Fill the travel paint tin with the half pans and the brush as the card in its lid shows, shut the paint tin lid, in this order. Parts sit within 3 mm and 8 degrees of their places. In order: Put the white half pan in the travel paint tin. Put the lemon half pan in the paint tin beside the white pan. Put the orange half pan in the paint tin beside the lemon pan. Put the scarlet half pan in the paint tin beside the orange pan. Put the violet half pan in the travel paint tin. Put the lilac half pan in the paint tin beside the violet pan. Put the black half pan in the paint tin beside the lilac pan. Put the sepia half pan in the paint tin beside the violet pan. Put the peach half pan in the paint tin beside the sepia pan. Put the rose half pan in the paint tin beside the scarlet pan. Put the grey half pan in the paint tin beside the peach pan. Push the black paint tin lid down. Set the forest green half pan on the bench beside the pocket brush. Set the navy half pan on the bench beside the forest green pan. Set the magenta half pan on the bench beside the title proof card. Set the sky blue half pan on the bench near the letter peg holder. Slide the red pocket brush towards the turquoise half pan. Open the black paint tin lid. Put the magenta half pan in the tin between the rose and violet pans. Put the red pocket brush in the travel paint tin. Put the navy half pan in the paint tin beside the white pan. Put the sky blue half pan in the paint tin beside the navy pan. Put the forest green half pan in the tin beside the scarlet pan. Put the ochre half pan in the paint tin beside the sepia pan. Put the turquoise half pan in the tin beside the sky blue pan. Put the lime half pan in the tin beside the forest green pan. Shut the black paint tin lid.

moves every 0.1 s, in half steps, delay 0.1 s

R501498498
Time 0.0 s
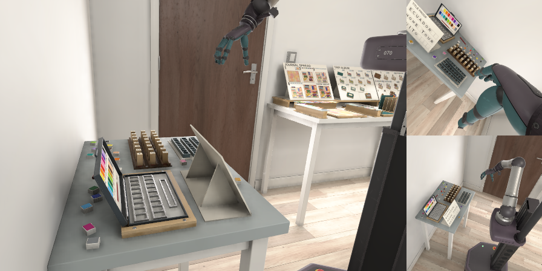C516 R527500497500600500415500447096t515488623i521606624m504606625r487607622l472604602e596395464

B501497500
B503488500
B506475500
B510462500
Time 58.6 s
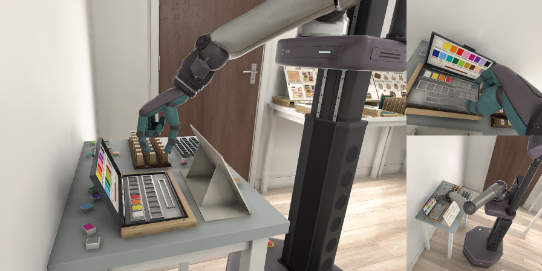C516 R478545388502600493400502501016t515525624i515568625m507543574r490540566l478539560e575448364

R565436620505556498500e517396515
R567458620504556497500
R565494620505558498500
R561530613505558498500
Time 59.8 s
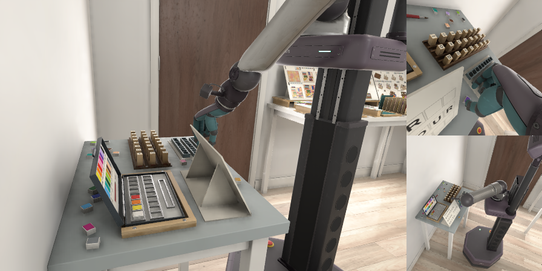C516 R504564430500600500437500578016t515525624i515568625m507543574r490540566l478539560e559446367

hold
R503504504
hold
R501500503500500500500
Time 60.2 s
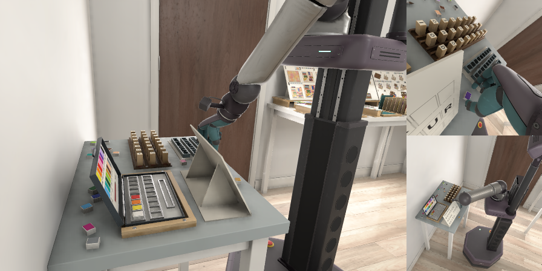C516 R505568431500600500440500580016t515525624i515568625m507543574r490540566l478539560e557447368

R501500503
R503508504
R503516504
R504522502
R504522502
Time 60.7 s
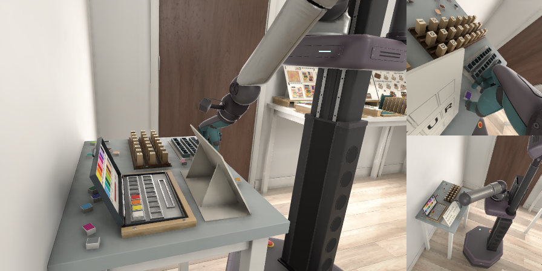C516 R505569431500600500440500580016t515525624i515568625m507543574r490540566l478539560e557448368

R502516501
hold
hold
Rt500505500i500496500
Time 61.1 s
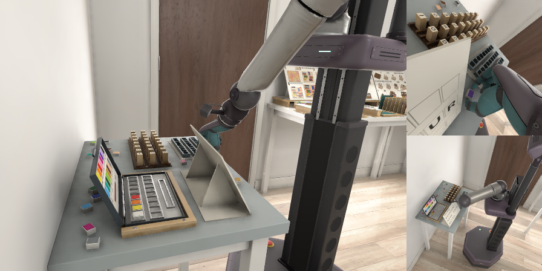C516 R506572431500600500440500580016t515525624i515568625m507543574r490540566l478539560e558451367

hold
Ri500496500
R501500503t500504500i500496500
Rt500504500i500496500
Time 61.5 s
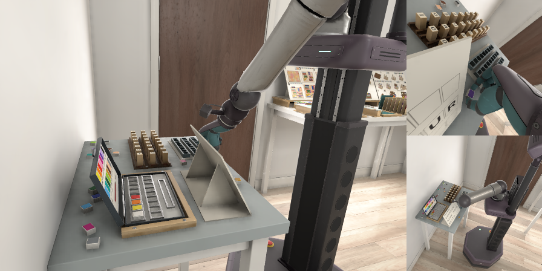C516 R506572431500600500440500580009t515530624i515565625m507543574r490540566l478539560e558452367

Ri500496500
Rt500501500i500499500
Ri500498499m500500499r500500499l501500499
Rt500501499m500500498r500500498l501500498
Rt500503499i500497499
